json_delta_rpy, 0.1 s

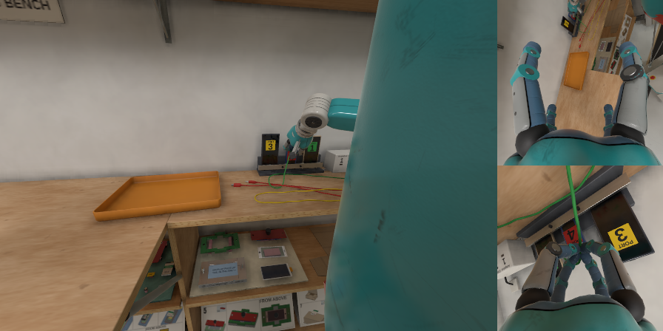R 319 -687 127, 45 -61 -65, 60 -33 73, 2, tips 0 -8 121, 8 0 121, 0 8 121, -8 0 122. L 343 41 443, 6 -83 -55, -100 -2 -9, 126, tips 0 73 123, 73 0 123, 0 -73 123, -73 0 123. Base. Head -57 20. Camera 127 -79 282, 51 -79 -34, -84 -54 0

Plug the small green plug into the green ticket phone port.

{"right": {"position": {"x": -1.4, "y": 1.6, "z": 7.9}, "rotation": {"roll": 0.9, "pitch": 0.5, "yaw": -0.5}, "grip": 0.00}}
